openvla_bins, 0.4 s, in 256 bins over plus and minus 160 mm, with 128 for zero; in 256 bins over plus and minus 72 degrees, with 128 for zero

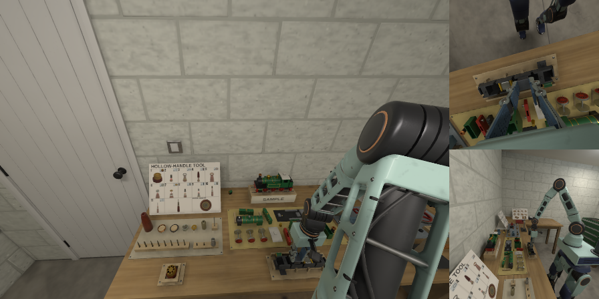R 299 439 616, 0 87 48, -100 3 -4, 26. Base. Camera 759, 0 -88 -48

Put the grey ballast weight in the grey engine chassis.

128 135 132 128 128 128 28 128 128 128
